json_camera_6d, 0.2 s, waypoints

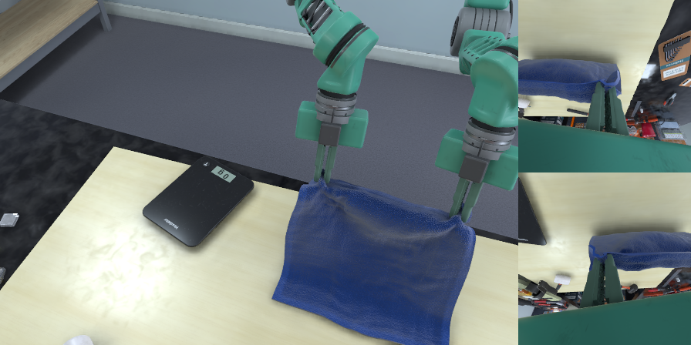R 111 18 789, -9 87 48, 97 17 -14, 5. L 321 78 716, -8 88 47, 81 34 -48, 4. Base. Camera 993, -7 -66 -74
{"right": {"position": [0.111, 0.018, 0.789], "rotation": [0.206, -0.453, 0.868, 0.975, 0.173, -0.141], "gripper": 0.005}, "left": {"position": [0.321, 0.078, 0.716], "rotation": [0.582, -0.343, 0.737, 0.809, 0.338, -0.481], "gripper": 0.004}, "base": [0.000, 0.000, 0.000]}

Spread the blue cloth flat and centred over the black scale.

{"right": {"position": [0.100, 0.011, 0.753], "rotation": [0.197, -0.388, 0.900, 0.973, 0.189, -0.132], "gripper": 0.007}, "left": {"position": [0.311, 0.070, 0.681], "rotation": [0.572, -0.270, 0.774, 0.811, 0.324, -0.487], "gripper": 0.000}, "base": [0.000, 0.000, 0.000]}
